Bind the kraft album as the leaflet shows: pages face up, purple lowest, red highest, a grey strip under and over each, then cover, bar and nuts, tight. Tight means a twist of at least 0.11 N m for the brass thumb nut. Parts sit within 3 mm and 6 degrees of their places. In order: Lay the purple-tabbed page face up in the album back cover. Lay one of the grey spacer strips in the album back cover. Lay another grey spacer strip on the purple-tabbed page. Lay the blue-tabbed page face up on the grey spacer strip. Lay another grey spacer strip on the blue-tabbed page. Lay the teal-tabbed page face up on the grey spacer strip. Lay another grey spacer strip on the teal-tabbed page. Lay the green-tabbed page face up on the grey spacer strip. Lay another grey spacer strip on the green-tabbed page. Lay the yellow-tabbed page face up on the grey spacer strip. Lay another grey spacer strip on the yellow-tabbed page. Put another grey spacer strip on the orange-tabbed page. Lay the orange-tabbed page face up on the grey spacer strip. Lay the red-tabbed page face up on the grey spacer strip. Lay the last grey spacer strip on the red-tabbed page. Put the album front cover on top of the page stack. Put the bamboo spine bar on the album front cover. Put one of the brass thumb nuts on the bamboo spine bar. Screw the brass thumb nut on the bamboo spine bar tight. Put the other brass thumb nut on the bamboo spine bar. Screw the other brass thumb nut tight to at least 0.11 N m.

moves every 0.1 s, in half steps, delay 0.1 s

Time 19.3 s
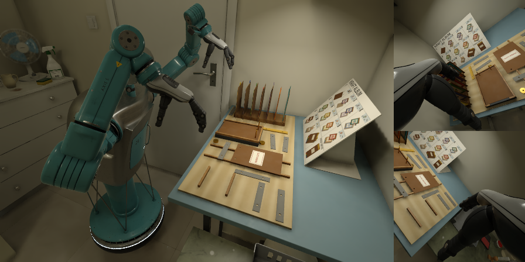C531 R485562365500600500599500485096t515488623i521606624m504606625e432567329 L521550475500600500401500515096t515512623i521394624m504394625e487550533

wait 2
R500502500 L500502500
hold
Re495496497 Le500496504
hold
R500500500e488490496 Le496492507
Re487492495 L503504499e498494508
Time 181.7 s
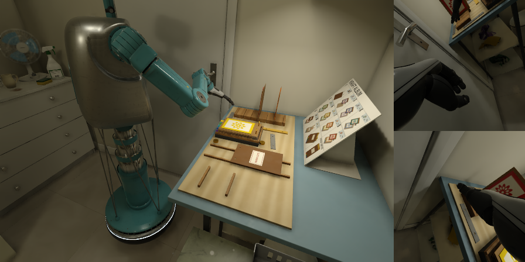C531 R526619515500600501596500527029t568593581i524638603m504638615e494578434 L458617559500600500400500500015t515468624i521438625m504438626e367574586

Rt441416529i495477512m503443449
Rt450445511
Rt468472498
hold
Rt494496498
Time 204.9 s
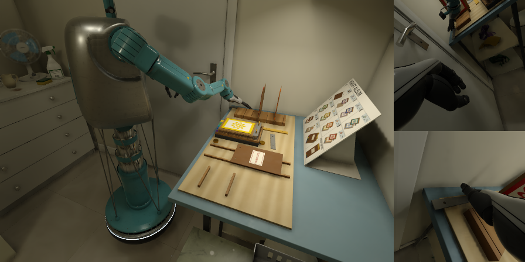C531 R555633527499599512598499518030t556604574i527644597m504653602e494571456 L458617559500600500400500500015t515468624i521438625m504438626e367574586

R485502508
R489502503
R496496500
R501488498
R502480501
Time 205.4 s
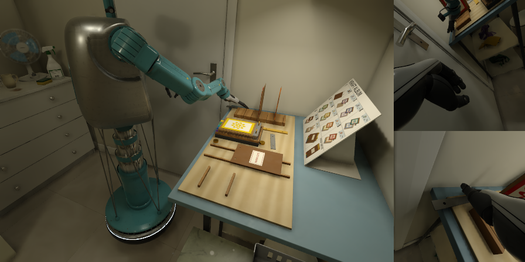C531 R551633529498599512598499519029t556604574i527644597m505653602e493572455 L458617559500600500400500500015t515468624i521438625m504438626e367574586

R499478502m500500501
R484480505500490500500m500502498
R470486507500478500500
R456492511500468500500m500501498
R446496513499460502500
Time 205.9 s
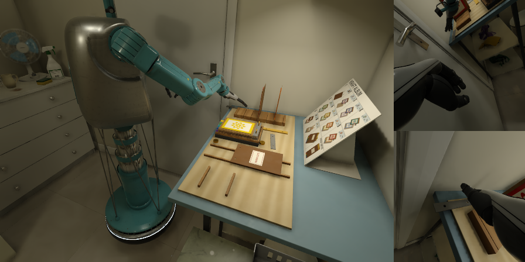C531 R548628530497599512597500526029t556604574i527644597m505652603e494573452 L458617559500600500400500500015t515468624i521438625m504438626e367574586

R446500513499462502500
R455500513502468501500
R469502509502476501500
R481500506500484500500
R492500503
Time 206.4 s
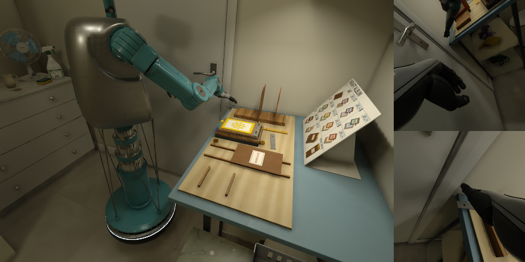C531 R536628533494599510584500554029t556604574i527644597m505653602e494575445 L458617559500600500400500500015t515468624i521438625m504438626e367574586

hold
hold
R501504498
R500508500
R500516500
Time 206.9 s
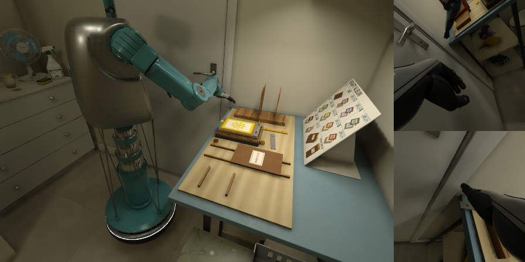C531 R535629533493599510583500556029t556604574i527644597m505653602e494575445 L458617559500600500400500500015t515468624i521438625m504438626e367574586

R498520499
R499518497
R501512498
R500508500
R499508502
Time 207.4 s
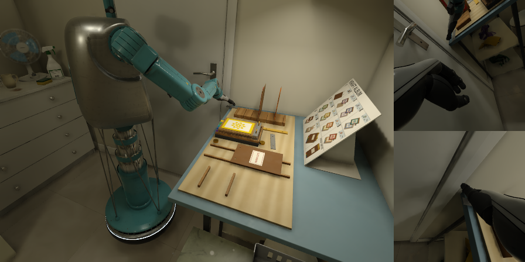C531 R535632533493599510583500556029t556604574i527644597m505653602e493576446 L458617559500600500400500500015t515468624i521438625m504438626e367574586

R498506499
R498502495
R497500489
R495500488
R493500483m499500501e506502479
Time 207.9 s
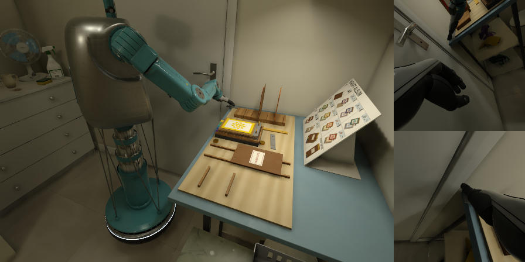C531 R534633532494599510583500556030t556604574i527644597m505654601e493577445 L458617559500600500400500500015t515468624i521438625m504438626e367574586

R491502478
R490502477
R488502476m499500500
R487500473m499499501
R489500474m499499501
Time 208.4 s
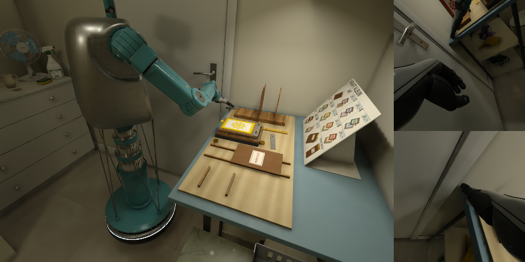C531 R532633525494599510583499556030t556604574i527644597m504655601e493579437 L458617559500600500400500500015t515468624i521438625m504438626e367574586

R488502476m499500500
R488502476m499499500
R489500474499500502500
R489500474m500498502
R490500475m500498503
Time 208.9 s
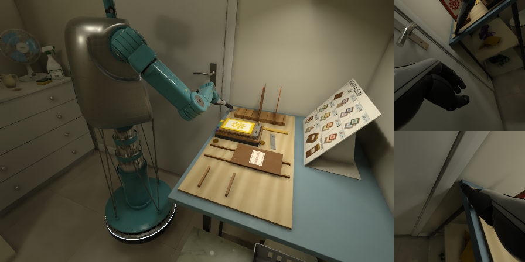C531 R528633519493599510583500556030t556604574i527644597m504654600e492580429 L458617559500600500400500500015t515468624i521438625m504438626e367574587

R491502473m500497503
R494502472
R495502475
R498502479m499497504
R499502484
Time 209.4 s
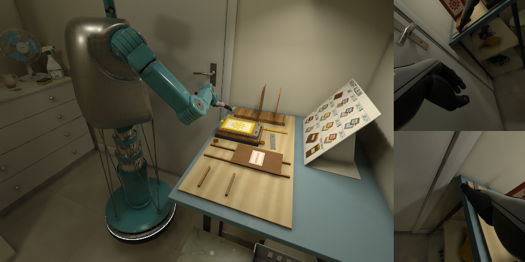C531 R527633512494599510583500556030t556604574i527644597m505653601e491580423 L458617559500600500400500500015t515468624i521438625m504438626e367574586

R499502488m498497504
R499500493m498498503
R499494497
R497486501
R499482502m498497502
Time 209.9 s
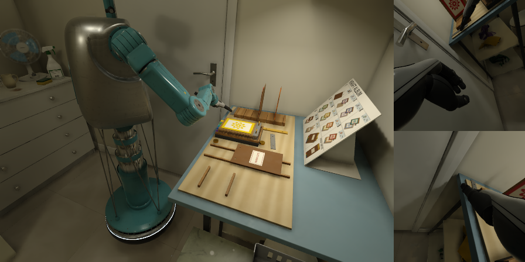C531 R527632511493599510583500556029t556604574i527644597m504653603e491580421 L458617559500600500400500500015t515468624i521438625m504438626e367574586

R503478504m500500499
R515480519m501502497
R527482539
R540492559
R547498571
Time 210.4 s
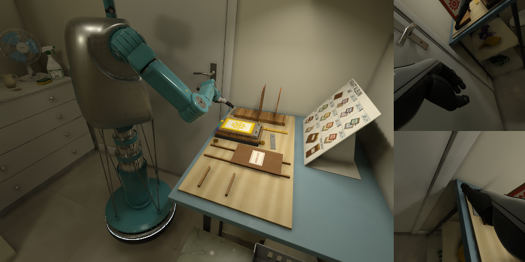C531 R530628516493599510583501556029t556604574i527644597m504653602e493579425 L458617559500600500400500500015t515468624i521438625m504438626e367574586

R546500568e515476580
R538500558
R527500539
R516500526
hold
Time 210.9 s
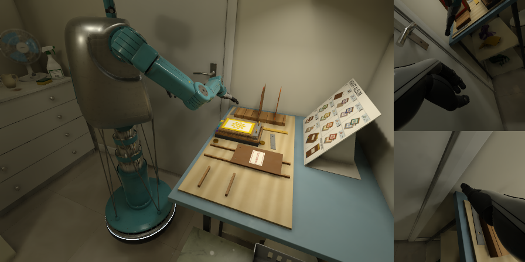C531 R540628530493599509583501556029t556604574i527644597m504653602e496574443 L458617559500600500400500500015t515468624i521438625m504438626e367574586

R503500504
hold
hold
hold
R502504501
R506508501
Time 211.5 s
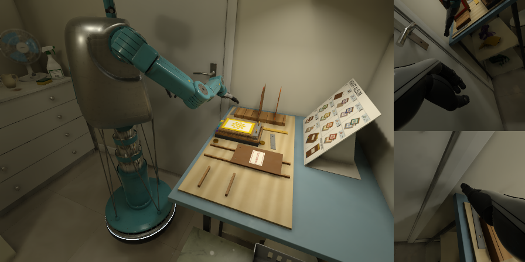C531 R540628531493599510583500556029t556604574i527644597m504653602e496573445 L458617559500600500400500500015t515468624i521438625m504438626e367574586

R507516504
R507520504
R506518501
R504512500
R500510500
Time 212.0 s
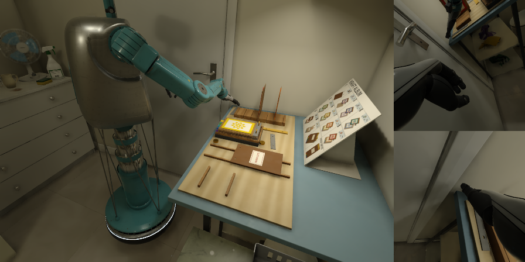C531 R542632532493599510583500556029t556604574i527644597m504653602e496573447 L458617559500600500400500500015t515468624i521438625m504438626e367574586

hold
R498504499
R498502495
R495502488
R489500481
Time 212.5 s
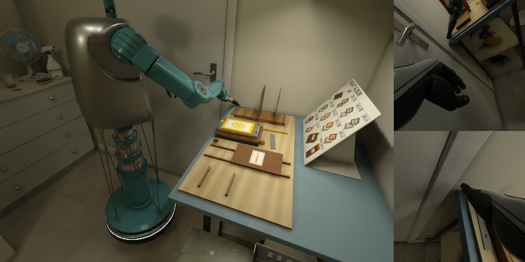C531 R542633531493599510583500556029t556604574i527644597m504653602e495574446 L458617559500600500400500500015t515468624i521438625m504438626e367574586

R485500477
R481502475m500500501
R479502471
R478502468
R482502466
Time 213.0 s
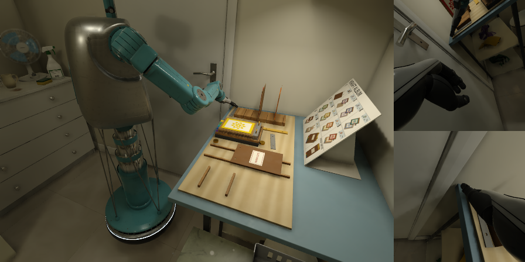C531 R537633524494599510583500556030t556604574i527644597m505655601e494577437 L458617559500600500400500500015t515468624i521438625m504438626e367574586

R483502464
R483502464m499498502
R484502465
R484502465
R484500465m499498501
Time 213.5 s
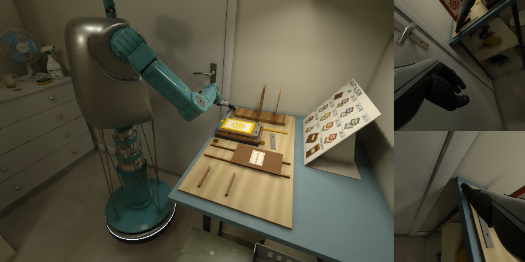C531 R533633516494599510583500556030t556604574i527644597m505654601e493579428 L458617559500600500400500500015t515468624i521438625m504438626e367574586

R483502467m499498502e500498462
R485502468
R487502473m499498503
R490500479
R494500486
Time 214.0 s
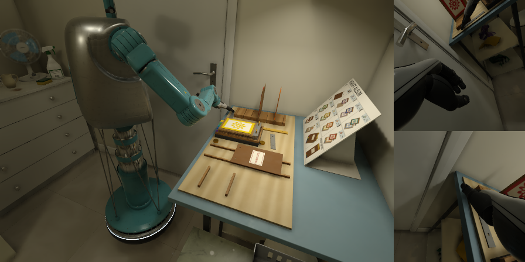C531 R529633507494599510583500556030t556604574i527644597m505654601e492579418 L458617559500600500400500500015t515468624i521438625m504438626e367574586

R497500489
R500494496
R502488501
R503482504m499498502
R499478502m500500499
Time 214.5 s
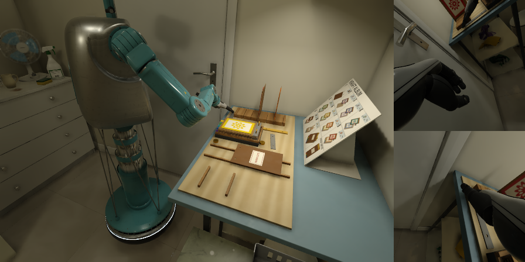C531 R529632506493599510583500556029t556604574i527644597m504652604e492579417 L458617559500600500400500500015t515468624i521438625m504438626e367574586

R496470503500504500500m501501498
R495464506500512500500m501502498
R490462515500524500500
R487466520500532500500
R486474522500532500500
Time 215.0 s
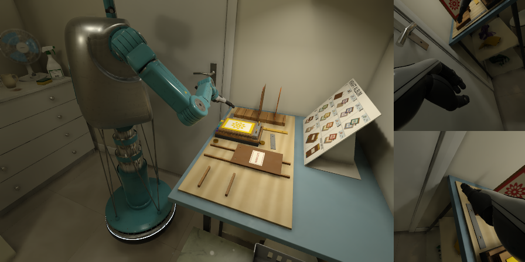C531 R527623509495599511591500543030t556604574i527644597m505654602e492580421 L458617559500600500400500500015t515468624i521438625m504438626e367574586

R488478519500528500500
R492484512500520500500
R496490507500512500500
R498496504500506500500
R499500502
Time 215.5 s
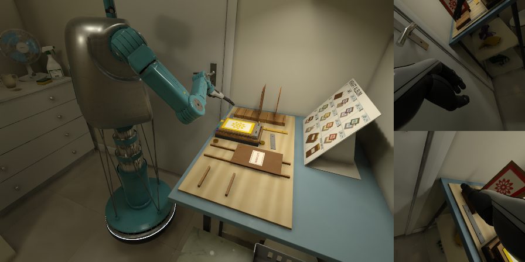C531 R525619512496599512596500528030t556604574i527644597m505654602e490581427 L458617559500600500400500500015t515468624i521438625m504438626e367574586

hold
hold
Rt503498501i499498502m500499501
Rt518481511i496490510m499481514
Rt521453530i492478519m499429522
Rt499425543i491469521m501400489
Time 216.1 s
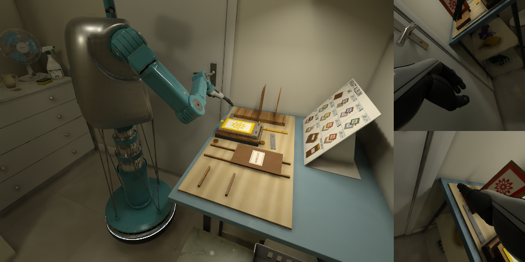C531 R525619512496599512596500527030t567593582i524637604m504640613e490582427 L458617559500600500400500500015t515468624i521438625m504438626e367574586

Rt456411539i493473516m502419459
Rt442430521m503464457
Rt460460504
Rt484481497m500498493
Rt491493498m500500495
